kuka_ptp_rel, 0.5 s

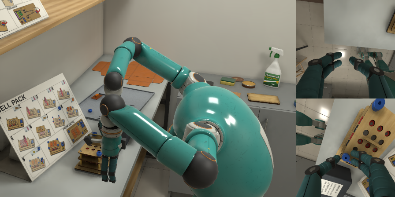R joints 143 41 -92 103 117 -78 69, 411 36 103, 1 0 -100, 95 32 1, 25, tips 0 -22 145, 12 20 147, -12 20 146. L joints 126 115 -74 120 -64 104 -58, 360 392 171, 0 0 -100, -8 -100 0, 17, tips 0 18 145, 12 -17 146, -12 -17 147. Torso joints 382. Base. Camera 229 1321 858, 3 -91 -41, -100 -6 6

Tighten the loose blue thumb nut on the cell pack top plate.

R: PTP_REL {A1 -6.30, A2 -0.05, A3 7.97, A4 0.15, A5 -4.78, A6 -5.77, A7 -56.86}
R: GRIP(25.8)
L: GRIP(17.6)
